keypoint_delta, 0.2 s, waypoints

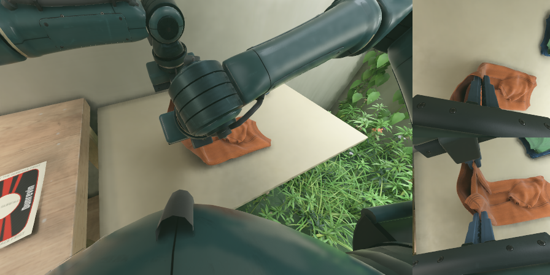R -36 263 260, -17 80 58, 93 -6 36, 3. L -75 262 383, -1 96 27, 94 -9 34, 5. Base. Head -8 48. Camera 428, 0 74 67, 100 0 0

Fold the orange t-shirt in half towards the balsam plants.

R526494511501500498493501495 L528494510489501496498499500 B500500500 E499500
